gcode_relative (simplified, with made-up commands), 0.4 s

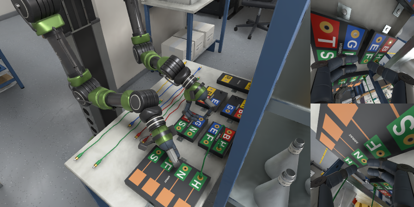R 675 -253 62, 46 1 -89, -71 60 -36, 20, tips 0 -19 129, 12 18 130, -12 18 130. L 653 -47 68, 42 -26 -87, 89 27 36, 19, tips 0 19 129, 12 -17 130, -12 -18 131. Base. Camera 878 -567 689, -48 55 -69, 79 61 -7

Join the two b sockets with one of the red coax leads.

T1 G91 G1 X-35.4 Y-1.0 Z6.4 A-10.1 B11.6 C5.1 S19.5
T2 G91 G1 X-38.6 Y33.6 Z6.5 A13.1 B4.3 C-8.7 S19.7
T2 M100 (index) 0.0 -1.2 1.1
